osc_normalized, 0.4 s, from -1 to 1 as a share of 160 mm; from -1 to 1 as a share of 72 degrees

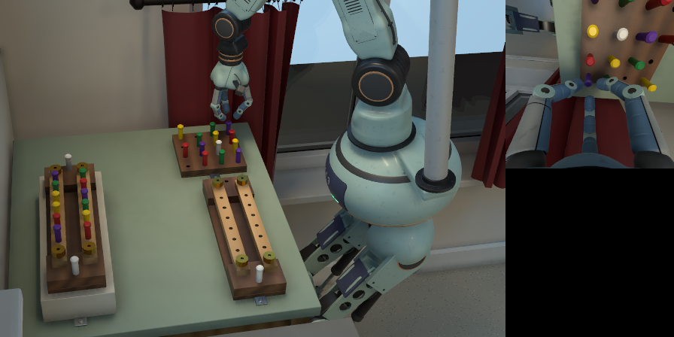R 283 -186 90, 0 1 -100, 90 -43 -1, 24, tips 0 -20 147, 18 10 147, -17 10 146. Base. Camera 659 1476 1155, -21 -78 -59, -97 22 5

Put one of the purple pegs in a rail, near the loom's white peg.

[-0.002, -0.028, -0.036, 0.000, 0.000, 0.000, 0.65, 0.000, 0.000, 0.000, 0.000, 0.000, 0.000, 0.000, 0.000, 0.000, 0.000, 0.000, 0.000]
